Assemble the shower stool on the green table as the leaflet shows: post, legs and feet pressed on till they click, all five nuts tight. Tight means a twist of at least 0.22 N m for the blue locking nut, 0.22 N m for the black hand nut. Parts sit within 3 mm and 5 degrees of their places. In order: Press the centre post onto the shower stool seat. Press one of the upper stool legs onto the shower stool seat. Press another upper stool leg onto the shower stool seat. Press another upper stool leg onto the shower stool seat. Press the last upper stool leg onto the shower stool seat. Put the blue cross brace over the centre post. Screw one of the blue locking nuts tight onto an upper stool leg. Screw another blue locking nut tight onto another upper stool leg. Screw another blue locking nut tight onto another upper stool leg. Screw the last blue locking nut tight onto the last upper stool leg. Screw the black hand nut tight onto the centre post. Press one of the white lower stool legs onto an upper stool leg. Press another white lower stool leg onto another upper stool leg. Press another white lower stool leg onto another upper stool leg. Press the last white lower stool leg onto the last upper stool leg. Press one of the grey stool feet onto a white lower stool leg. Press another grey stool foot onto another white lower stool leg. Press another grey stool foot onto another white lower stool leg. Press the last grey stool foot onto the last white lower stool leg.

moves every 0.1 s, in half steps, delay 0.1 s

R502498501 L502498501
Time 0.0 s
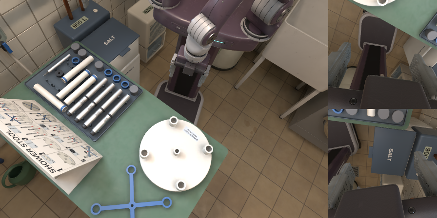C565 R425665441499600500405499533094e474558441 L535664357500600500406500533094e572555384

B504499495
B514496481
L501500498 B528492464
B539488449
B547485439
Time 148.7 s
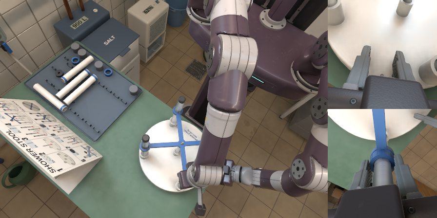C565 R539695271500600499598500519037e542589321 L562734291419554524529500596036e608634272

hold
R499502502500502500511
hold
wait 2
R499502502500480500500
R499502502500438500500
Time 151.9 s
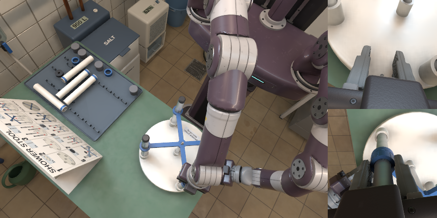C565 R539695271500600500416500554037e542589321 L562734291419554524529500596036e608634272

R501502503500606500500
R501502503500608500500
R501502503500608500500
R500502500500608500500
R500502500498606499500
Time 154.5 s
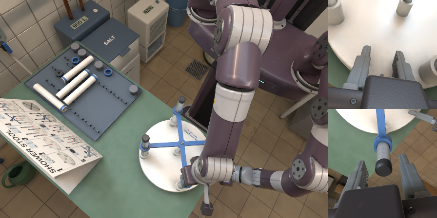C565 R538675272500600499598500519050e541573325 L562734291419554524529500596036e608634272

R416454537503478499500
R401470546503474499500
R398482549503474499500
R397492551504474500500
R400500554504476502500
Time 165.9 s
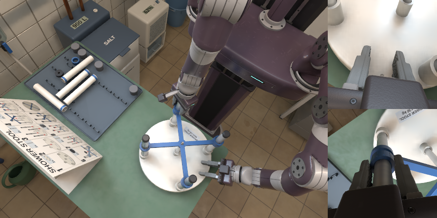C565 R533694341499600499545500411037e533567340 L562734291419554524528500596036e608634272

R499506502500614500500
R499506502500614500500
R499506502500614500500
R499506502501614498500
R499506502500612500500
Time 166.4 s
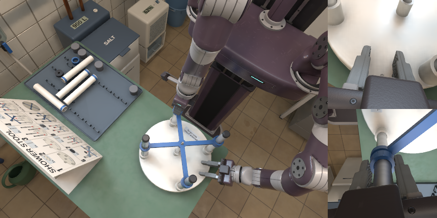C565 R533694340499600499447499415037e533567341 L562734291419554524528500596036e608634272

R499506502500614500500
R499506502500614500500
R499504502500614500500
R499504502500614500500
R499504502500614500500
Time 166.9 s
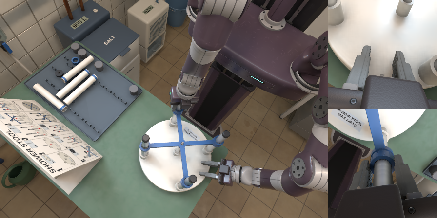C565 R533694340499600499400499502037e534567342 L562734291419554524529500596036e608634272

R499504502500614500500
R499504502500614500500
R501504503500614500500
R501504503498614499500
R501504503498614499500
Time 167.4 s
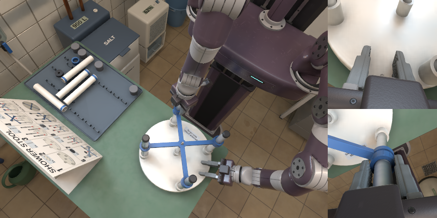C565 R533694340500600500442500582037e534568343 L562734291419554524529500596036e608634272

R502504501500614500500
R502504501500612500500
R502504501498614499500
R502504501498614499500
R502504501501614498500
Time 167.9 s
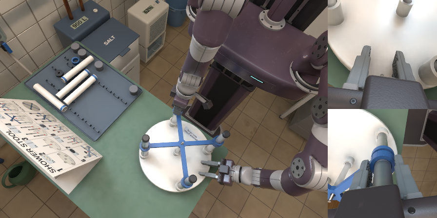C565 R533695341500600499550501587037e534568344 L561734291419554524529500596036e608634272

R502504501500614500500
R502504501500614500500
R503504499498606499500
R501504498498568499500
Re512510558
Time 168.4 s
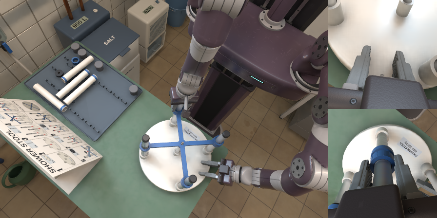C565 R533695341500600499600500507037e534568344 L561734291419554524529500596036e608634272

Re514510558
R501504498500502500500
Re514510558
Re514510558
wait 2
R501504498500500500511
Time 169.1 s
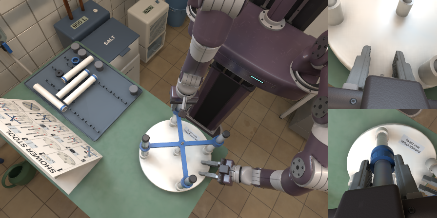C565 R533695341500600499600500502037e534568344 L561734291419554524528500596036e608634272

hold
hold
hold
R499500502500492500500
R499500502500454500500
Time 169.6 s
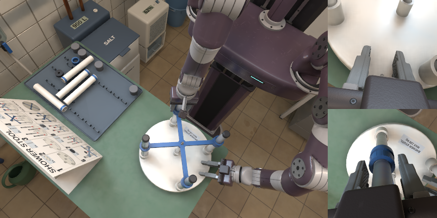C565 R533695340500600499600500503048e534568344 L562734291419554524528500596036e609634272

R499500502500412500500
R500500500500392500500e502502514 Le496504505
R499500502501388498500
R499500502501388498500
R499502502500388500500
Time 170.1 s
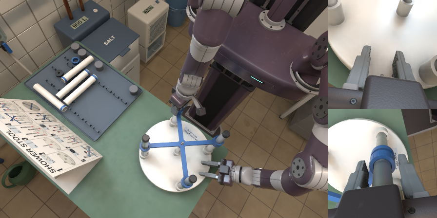C565 R533695340500600499572500569048e534568346 L562734291419554524528500596036e609634273

R499502502500388500500
R499502502500388500500
R499502502500388500500
R499502502500388500500
R499502502500390500500
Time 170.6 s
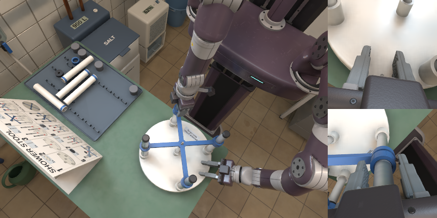C565 R533695340500600499467501594048e535569349 L562734291419554524528500596036e608634273

R499502502502390501500
R499502502502388501500
R500502500500388500500
R500502500500390500500
R498502499500390500500
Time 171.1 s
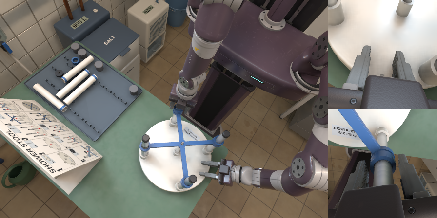C565 R534695340500600499402500520048e535569350 L562734291419554524528500596036e609634273

R498502499500388500500
R497502501499390502500
R499502502499390502500
R500502500502390501500
R500502500502390501500
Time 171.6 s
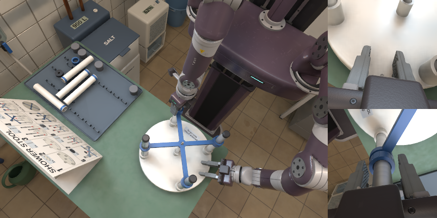C565 R533695340500600499433499426048e536569351 L562734291419554524528500596036e609634273

R498502499500388500500
R498502499499388502500
R500502500499390502500
R500504500500390500500
R499504502500388500500
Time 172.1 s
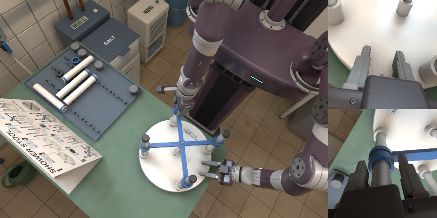C565 R533695340499600499519499402048e536569350 L562734291419554524528500596036e609634273

R498504499500388500500
R498504499500396500500
R499504502500436500500
hold
R498504499500498500500
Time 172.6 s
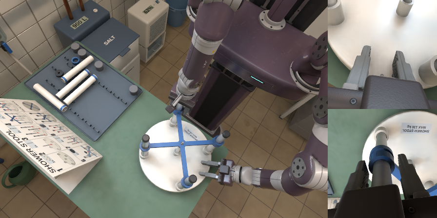C565 R534695341500600499590500455048e535569350 L562734291419554524528500596036e609634273

hold
hold
R498504499498502499482
hold
hold
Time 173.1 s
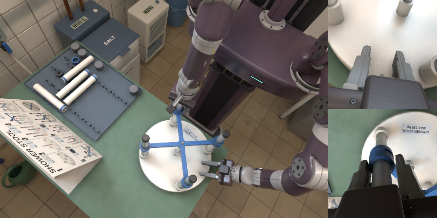C565 R534695341500600499590499456037e535569351 L562734291419554524528500596036e608634273

hold
R498504499500510500500
R498504499500548500500
R498504499500590500490
R498504499500612500500
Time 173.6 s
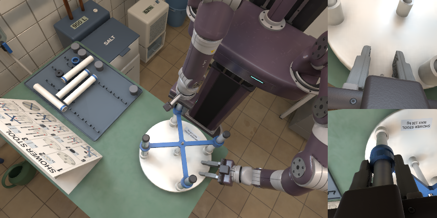C565 R534695340500600499578499438037e535569351 L562734291419554524528500596036e609634273

R498504499500618500500
R498504499499618502500
R498504499499618502500
R498504499499616502500
R498504499499618502500
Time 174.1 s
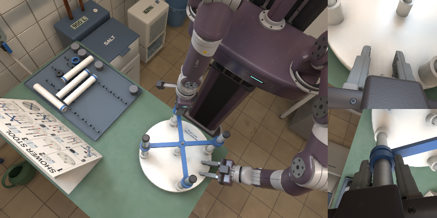C565 R533695341500600499487499401037e535569350 L562734291419554524528500596036e608634273

R498504499499618502500
R499504497499618502500
R499504497499618502500
R499504497500616500500
R499504497502616501500
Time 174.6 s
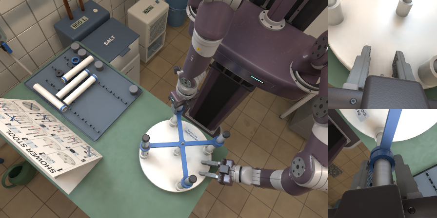C565 R533695341500600499413499452037e536569351 L562734291419554524528500596036e608634273

R499504497502616501500
R499504497500616500500
R499504497500618500500
R496504498500618500500
R496504498500616500500
